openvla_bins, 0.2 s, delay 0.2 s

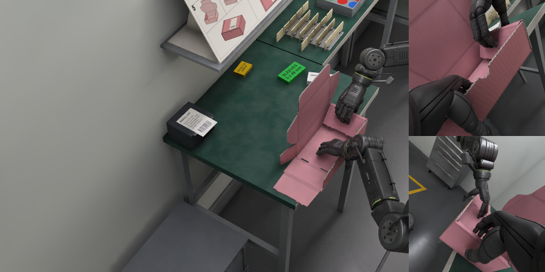R 479 -62 1824, 0 71 70, -64 54 -55, 34, tips 13 17 105, 18 63 105, 3 64 105, -11 63 102, -23 64 92. L 419 75 1768, 4 62 78, 61 61 -52, 81, tips 13 7 103, 18 -89 104, 4 -90 105, -10 -90 102, -24 -88 86. Base. Camera 2234, -8 -65 -76

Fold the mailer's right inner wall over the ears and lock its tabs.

128 133 133 131 129 127 102 128 128 128 128 128 128 129 127 128 128 128 128 128 128 128 128 128 128 128 128 128 218 128 128 128 128 128 128 128 128 128 128 128 128 128 128 128 128 128 128
